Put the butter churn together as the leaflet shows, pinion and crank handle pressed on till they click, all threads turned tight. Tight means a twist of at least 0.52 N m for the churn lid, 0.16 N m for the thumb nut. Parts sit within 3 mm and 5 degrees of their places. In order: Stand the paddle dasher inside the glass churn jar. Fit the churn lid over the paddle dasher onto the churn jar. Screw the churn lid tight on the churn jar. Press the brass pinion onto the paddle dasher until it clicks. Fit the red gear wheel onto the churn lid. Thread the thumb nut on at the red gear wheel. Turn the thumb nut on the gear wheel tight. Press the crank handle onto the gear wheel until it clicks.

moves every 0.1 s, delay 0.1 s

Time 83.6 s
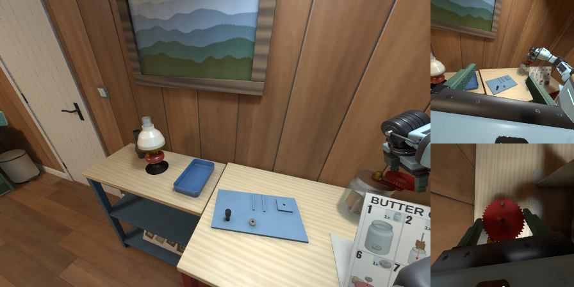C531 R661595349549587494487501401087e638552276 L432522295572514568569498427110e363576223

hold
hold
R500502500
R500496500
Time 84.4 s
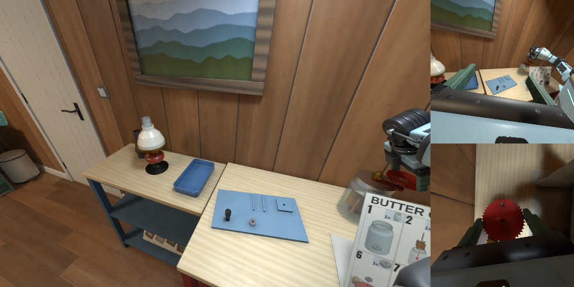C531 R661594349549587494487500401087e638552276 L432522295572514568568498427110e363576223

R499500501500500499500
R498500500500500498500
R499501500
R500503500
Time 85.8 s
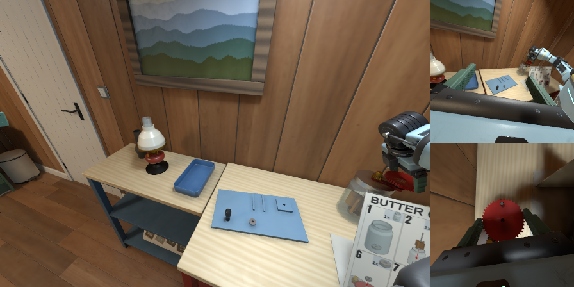C531 R661595350552585494487501401087e639552276 L432522295572514568568498427110e364576224

R500495500
hold
hold
hold
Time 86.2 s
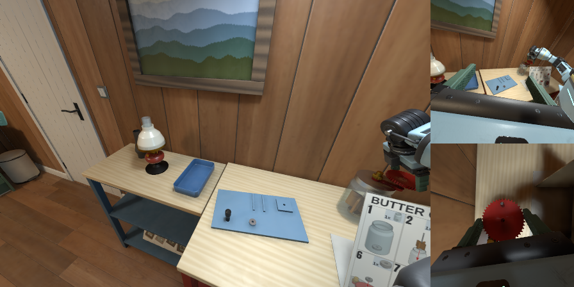C531 R660594349551586494487501401087e638552275 L432522295572514568569498427110e363576223

R500500501
R499500502
R499501501500500501500
R500503500
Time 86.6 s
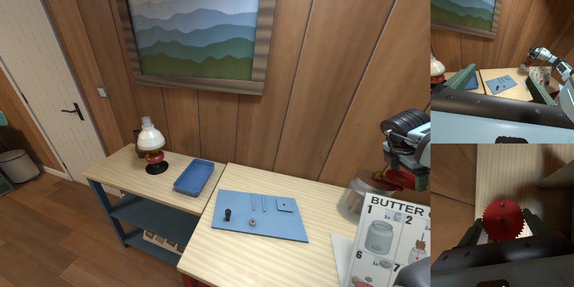C531 R660594349551586494487501401087e638552276 L432522295572514568569498427110e363576223

R500504500
R500505500
R500506500
R500508500
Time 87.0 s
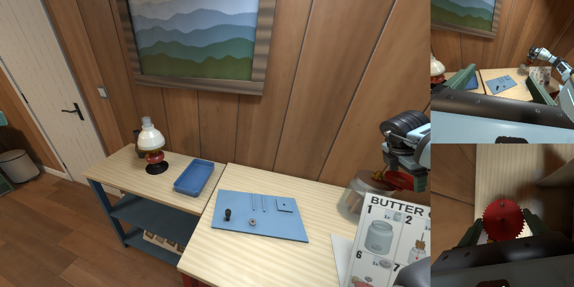C531 R660595350550586494487501401087e638552276 L432522295572514568569498427110e363576223

hold
hold
hold
R500502500
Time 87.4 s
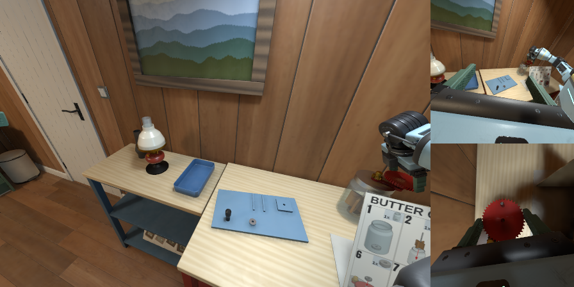C531 R661595350551586494487501401087e638552276 L432522295572514568569498427110e364576224

R500496500
R500495500
hold
hold
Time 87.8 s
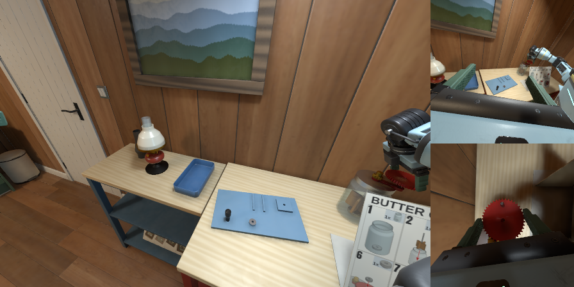C531 R660594349550587494487500401087e638552276 L432522295572514568569498427110e363576223

hold
R500500500500500499500
hold
R500501499
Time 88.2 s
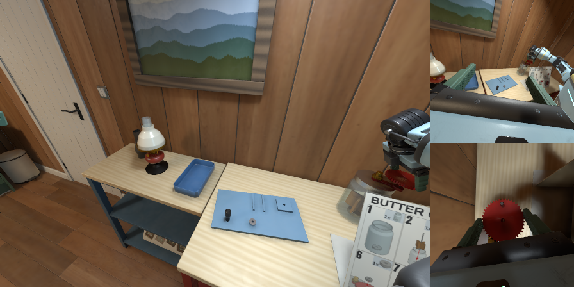C531 R660594349550586494487501401087e638552276 L432522295572514568569498427110e363576223

R499503499
R499505500
R500505500
R500506500
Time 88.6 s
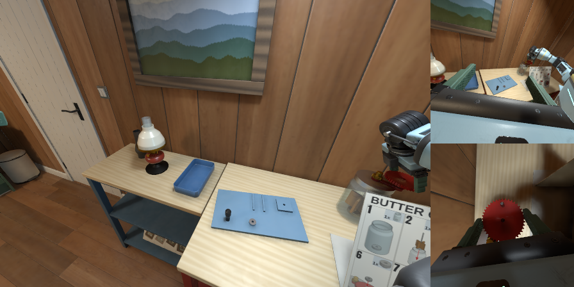C531 R660595349551586494487501401087e638552276 L432522295572514568569498427110e363576223

R500508500
hold
hold
hold
hold
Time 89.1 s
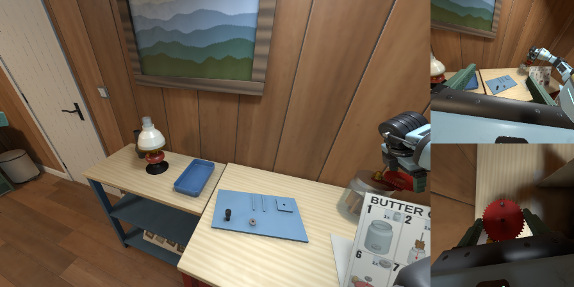C531 R660595350551586494487501401087e639552276 L432522295572514568569498427110e364576224

R500502500
R500497500
R501494501
hold
hold
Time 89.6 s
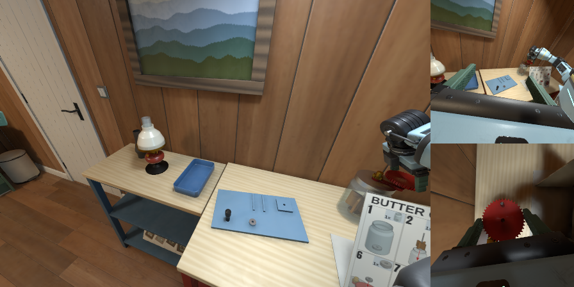C531 R660594349550586494487501401087e638552276 L432522295572514568569498427110e363576223

hold
R499501499
R499503498
hold
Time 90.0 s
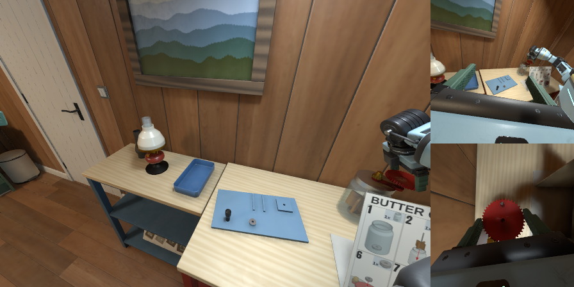C531 R660594349550586494487501401087e638552276 L432522295572514568569498427110e363576223

hold
hold
R500502500
R500504500
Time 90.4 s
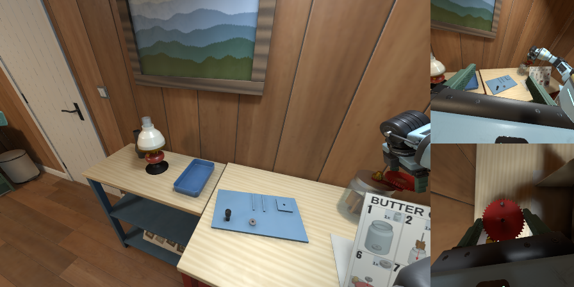C531 R660595349550586494487501401087e638552275 L432522295572514568569498427110e363576223

R500505500
R500505500
R500503500
hold
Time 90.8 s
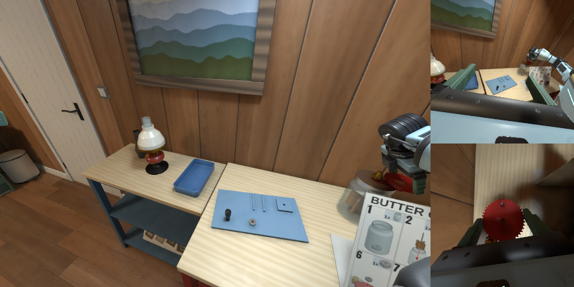C531 R660597349550586494487501401087e638552275 L432522295572514568569498427110e363576223

hold
R499503500
R499507500
R500508500
R500507500
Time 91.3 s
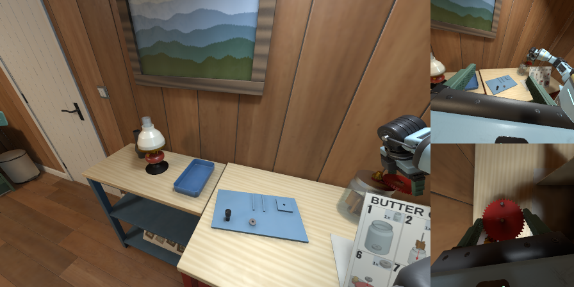C531 R660598349550586494487501401087e638552275 L432522295572514568569498427110e363576223

R500504500
hold
hold
R500501500500500500514
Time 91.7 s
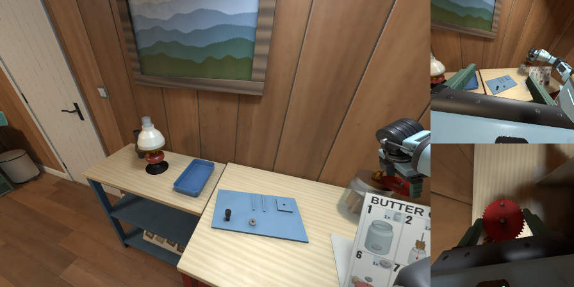C531 R660601349550586494487501401087e638553275 L432522295572514568569498427110e363576223

hold
hold
hold
R499492500
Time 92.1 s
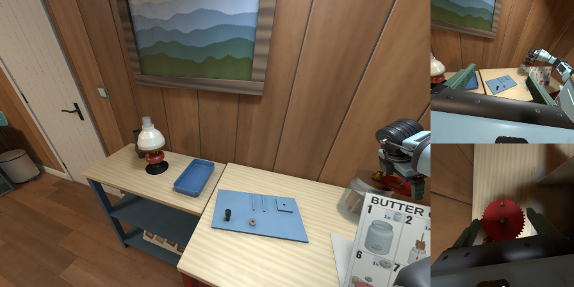C531 R660601349550586494487501401101e638553275 L432522295572514568569498427110e363576223

R498477500500499500500
R489473500500494501460
R474482501499488503460
R464492501499483504460
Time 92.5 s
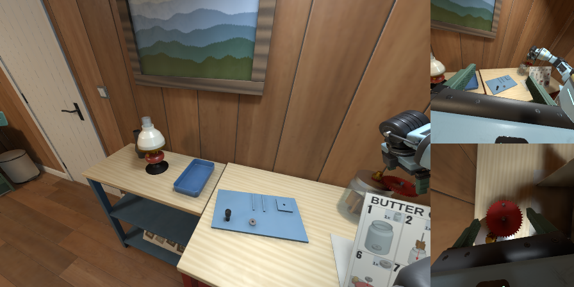C531 R658594349550586496491501400094e639552275 L432522295572514568569498427110e363576223

R462498502499481504465
R462500502499481505500
R462501501499482505500
R461503501499481504500
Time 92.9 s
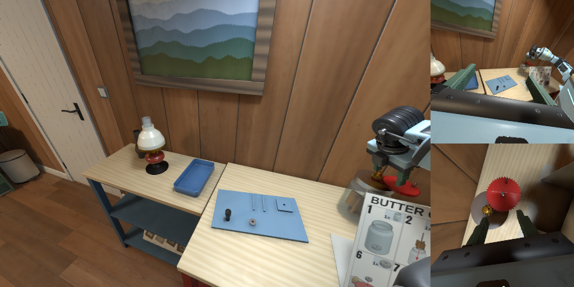C531 R642592350544589507518499402061e640551272 L432522295572514568568498427110e363576223

R461505501498481504500
R462508501497481504500
R463511501497481503500
R464514500496482503500
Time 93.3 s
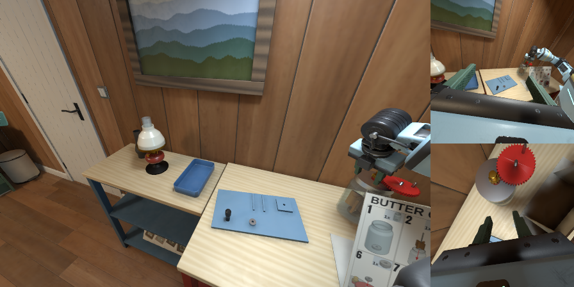C531 R625594350535592516545499411044e640552272 L432522295572514568568498427110e363576223

R465517500495482502500
R465519500495481502500
R465518500495481502500
R466518499495482501500e494500512
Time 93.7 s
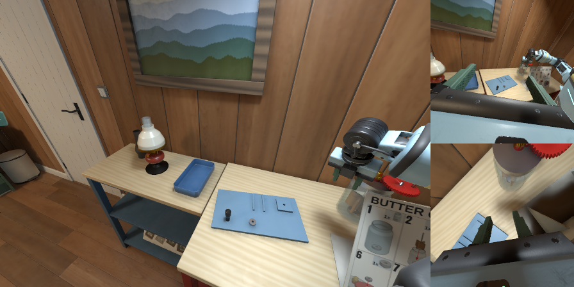C531 R609601350527594519568495427044e638553276 L432522295572514568569498427110e363576223

R465518499495482501500
R465517500496482502500
R466519499495481502500
R466518499495481502500
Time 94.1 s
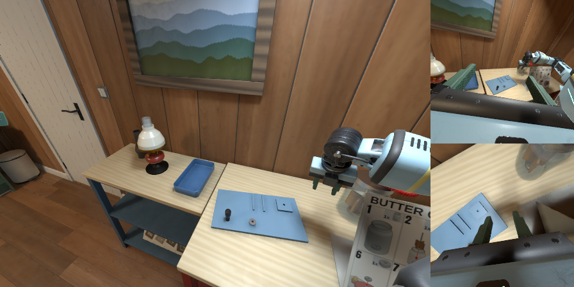C531 R596608350521596519584492446044e635554282 L432522295572514568569498427110e363576223

R465518499495482502500
R465518499495482502500
R466518499495481501500
R466518499496481501500
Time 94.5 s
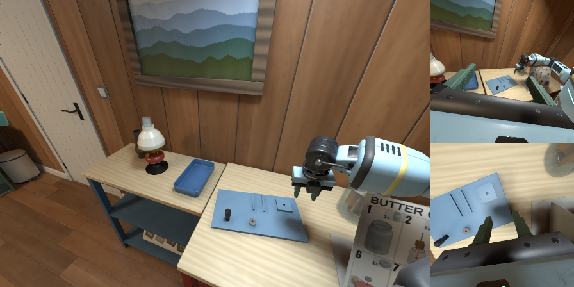C531 R581616349514598516596491472044e630556290 L432522295572514568569498427110e363576223

R466518498495482502500e484504518
R466517498495482502500
R465517499496482502500
R465519498495482502500
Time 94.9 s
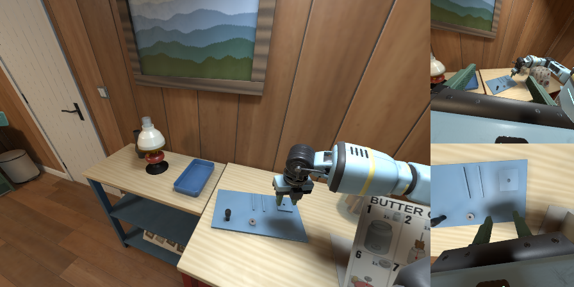C531 R564624349507599511600493504044e622559298 L432522295572514568569498427110e363576223

R466518499495481501500
R467517499495481501500
R466517498495482502500
R469515498496484502500
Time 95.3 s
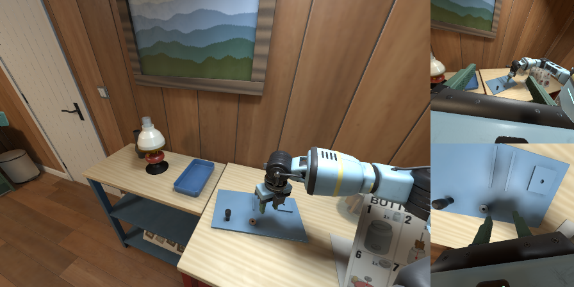C531 R549632348503600505594496533044e613563306 L432522295572514568569498427110e363576223

R476513498497487501500
R486508499498480501500e489501507
R494503500500462501500e496496504
R499500501500450500500
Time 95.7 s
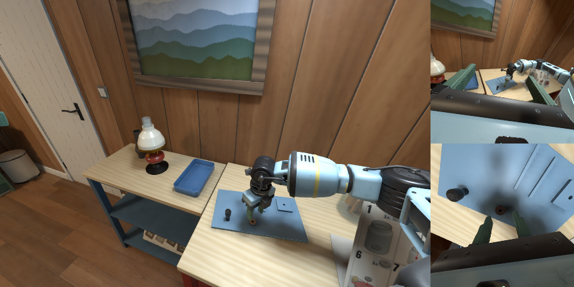C531 R539638347500600500586500551044e605566311 L432522295572514568569498427110e363576223

R500499500500445500500
R500499500500457500500
R501500500500479500500
hold
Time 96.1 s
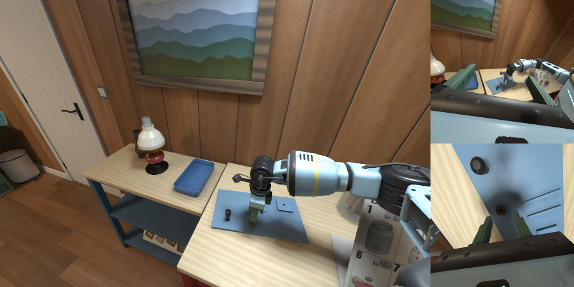C531 R539638347500600500525500597044e604565311 L432522295572514568569498427110e363576223

R500500500
hold
R499505499500502500500
R499513498500504500500
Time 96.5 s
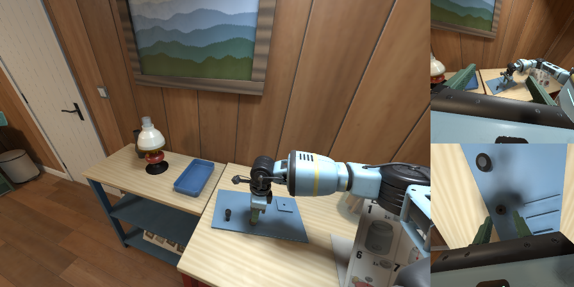C531 R539638347500600499521501598044e604565311 L432522295572514568569498427110e363576223

R499519498500504500500
R499521499500504500500
R500520499
R500516499
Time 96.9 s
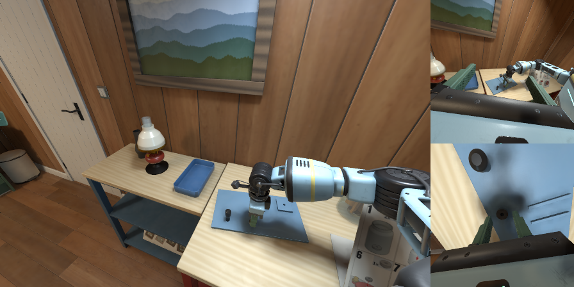C531 R538645346500600499526501597044e603568311 L432522295572514568569498427110e363576223

R500511500
R500505500
hold
hold
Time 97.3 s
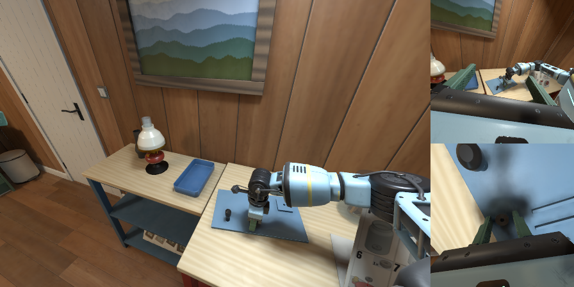C531 R538650346500600499527501596044e602571311 L432522295572514568569498427110e363576223

R500500500500500500460
R500500500500500500460
R500500500500500500463
hold
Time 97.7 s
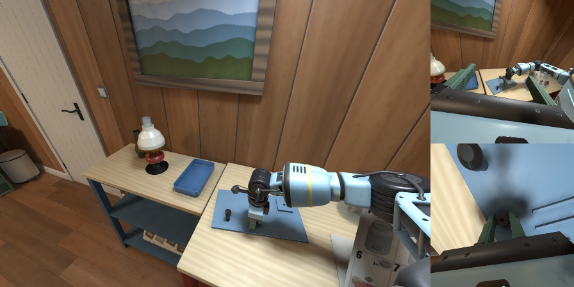C531 R538650346500600499527501596030e602571311 L432522295572514568569498427110e363576223

hold
hold
R505487501500499500500
R512474501500498500500
R527469501500496500500
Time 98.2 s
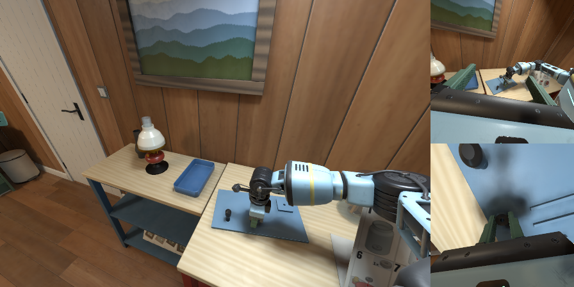C531 R539648346500600499526501597027e603570310 L432522295572514568569498427110e363576223

R541472501500493500500e531480483
R547474502500492500500
R548474502500492500500
R548474502500492500500
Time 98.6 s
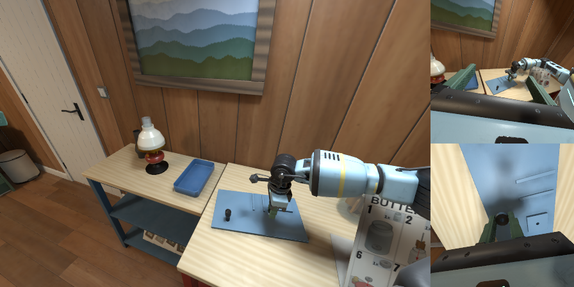C531 R554635347500600500518500598027e616562304 L432522295572514568568498427110e363576223

R548474502500492500500
R548474501500492499500
R547474502500492499500
R548475502499492500500
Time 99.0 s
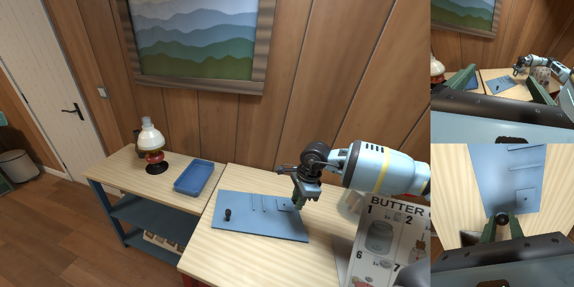C531 R578622348500600500504500600027e628557292 L432522295572514568568498427110e363576223

R547475502500492500500
R548474502500492500500
R548474502500492500500
R547474502500492499500
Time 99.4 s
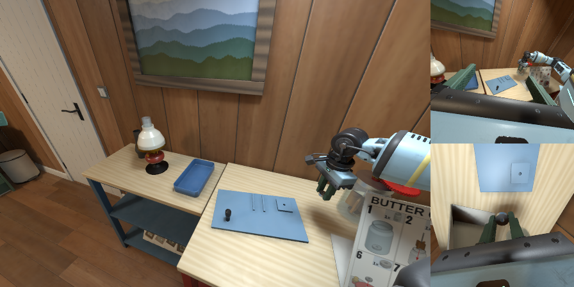C531 R599611349499600500492500600027e635554282 L432522295572514568568498427110e363576223

R547474502500492499500
R547475502500492500500
R547475502500492500500
R548477502500491499500
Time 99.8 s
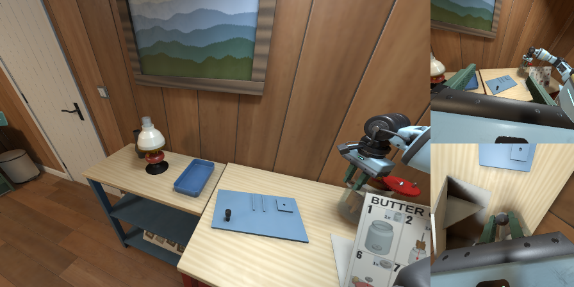C531 R617601349499600500481500598027e638552275 L432522295572514568568498427110e363576223

R550479502500491499500
R551485502500492499500
R552490502500492500500
R553496502500491500500
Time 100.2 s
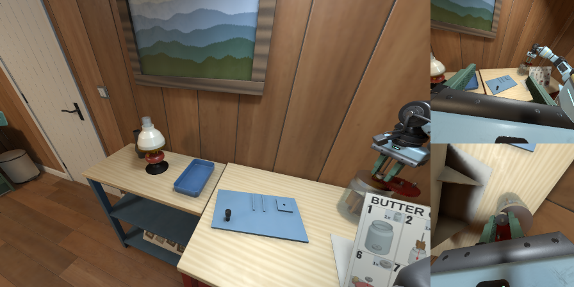C531 R641592350499600500468500595027e639551274 L432522295572514568569498427110e363576223

R552499503500492499500
R543501503500494499500e492496513
R531501502501495499500e494495510
R516501502e497496506
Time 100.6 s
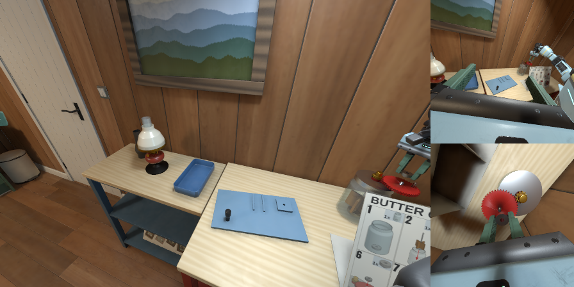C531 R661592351499600500458500591027e636550279 L432522295572514568569498427110e363576223

R505501501500499499500
hold
hold
R499500500
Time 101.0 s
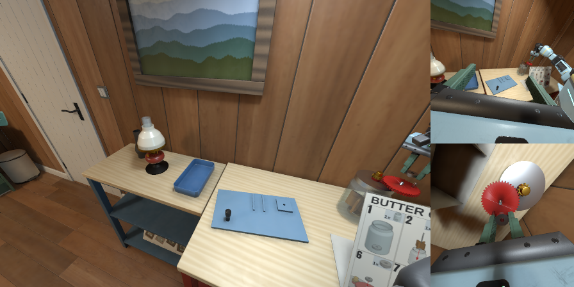C531 R664592351500600500456500590027e635549281 L432522295572514568569498427110e363576223

hold
R496501499
R490502496
R487503494
R488502494
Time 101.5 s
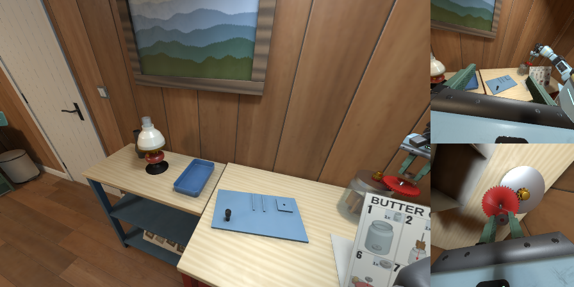C531 R661592350500600500456500590027e637549279 L432522295572514568569498427110e363576223

R492503496
R496505499
R499506501
R500506500
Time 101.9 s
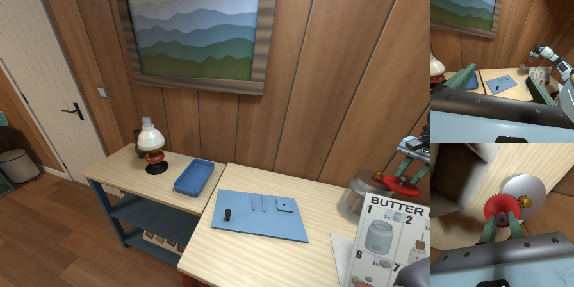C531 R658594349500600500456500590027e638550275 L432522295572514568569498427110e363576223

R500506500
R500505500
R500505500
R500506500
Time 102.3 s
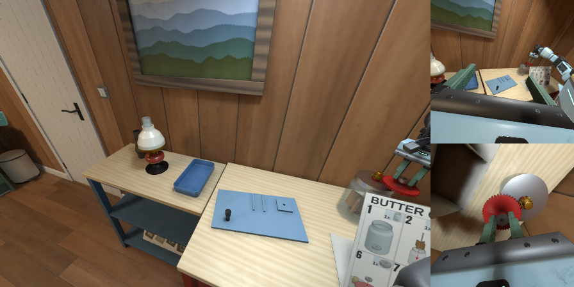C531 R658596349500600500456500590027e638550275 L432522295572514568569498427110e363576223

R500505500
hold
hold
R500502500500523500500
R500502500500546500500
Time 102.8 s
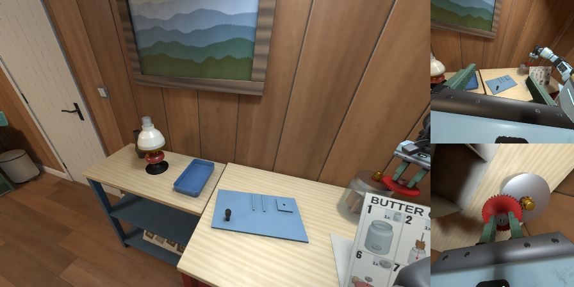C531 R659598349500600500456500590027e638551275 L432522295572514568569498427110e363576223

R500502500500554500500
R499502500500555501500
R499502500500555501500
R499502500500556500500
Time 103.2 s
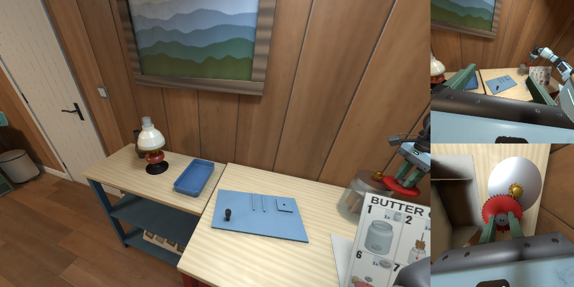C531 R659598349500600500528500596027e639551275 L432522295572514568569498427110e363576223

R499502500499556500500
R500502500500555501500
R499502500500555501500
R499502500499556501500
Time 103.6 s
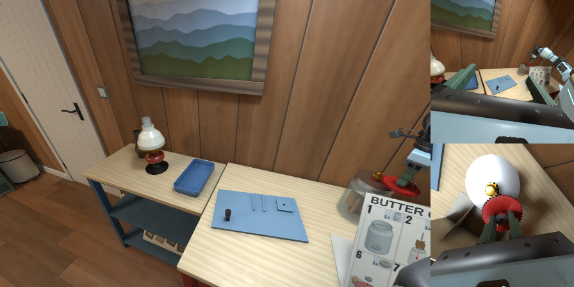C531 R659598349500600500589500545027e639551275 L432522295572514568569498427110e363576223

R499502500499555501500
R499502500499555501500
R499502500500555501500
R499502500500556501500
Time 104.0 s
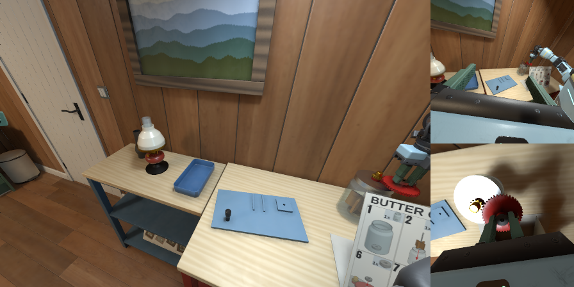C531 R659598349501600500597499475027e639551275 L432522295572514568569498427110e363576223

R499502500500555501500
R499502500500556501500
R499502500500556501500
R499502500500555501500
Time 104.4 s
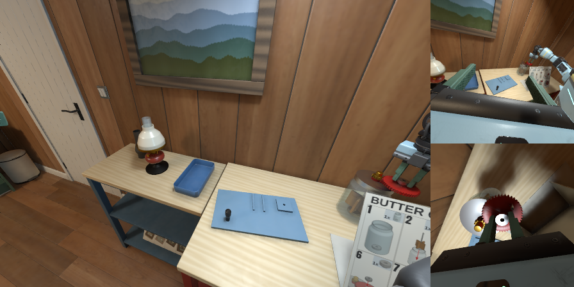C531 R659598349501600500538500408027e639552275 L432522295572514568569498427110e363576223

R499502500500555501500e501498500
R499502500500555501500
R499502500500556501500
R499502500500555501500
